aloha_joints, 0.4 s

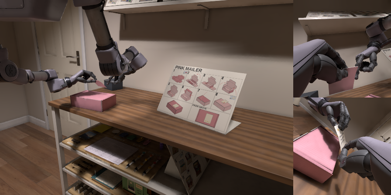R joints 21 5 80 54 -87 -73, 529 -159 923, 6 23 -97, 24 94 24, 0, tips 33 78 95, 26 110 121, 5 40 64, -11 38 59, -27 36 55. L joints 2 -5 80 107 -54 -91, 494 -24 963, 41 -83 -38, -47 17 -87, 0, tips 16 -42 124, 21 -54 125, 5 -54 125, -12 -43 56, -28 -40 51. Torso joints 673. Base. Camera -616 -554 1217, 94 17 -29, 18 -98 2
[0.042, -0.085, 1.388, 1.868, -0.943, -1.584, 0.00, 0.016, -0.042, 0.124, 0.021, -0.054, 0.125, 0.005, -0.054, 0.125, -0.012, -0.043, 0.056, -0.028, -0.040, 0.051, 0.364, 0.094, 1.397, 0.944, -1.514, -1.277, 0.00, 0.033, 0.078, 0.095, 0.026, 0.110, 0.121, 0.005, 0.040, 0.064, -0.011, 0.038, 0.059, -0.027, 0.036, 0.055, 0.673, 0.000, 0.000, 0.000]

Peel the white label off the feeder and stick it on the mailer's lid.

[0.042, -0.085, 1.388, 1.870, -0.943, -1.586, 0.00, 0.017, -0.048, 0.122, 0.021, -0.049, 0.123, 0.005, -0.052, 0.124, -0.012, -0.043, 0.056, -0.027, -0.039, 0.052, 0.362, 0.095, 1.399, 0.946, -1.512, -1.277, 0.00, 0.033, 0.079, 0.094, 0.027, 0.110, 0.121, 0.005, 0.040, 0.065, -0.011, 0.038, 0.059, -0.027, 0.036, 0.054, 0.673, -0.027, -0.056, 0.109]
